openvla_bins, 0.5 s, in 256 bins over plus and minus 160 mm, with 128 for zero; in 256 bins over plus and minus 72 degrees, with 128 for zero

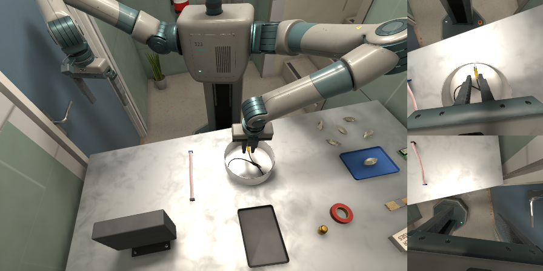R -358 -132 794, 10 61 79, -98 -9 20, 128. L 174 54 821, 10 46 88, 99 -5 -9, 22. Base. Camera 733, -10 -61 -78

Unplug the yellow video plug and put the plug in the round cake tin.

128 128 128 128 128 128 255 121 84 72 128 128 128 148 128 128 128
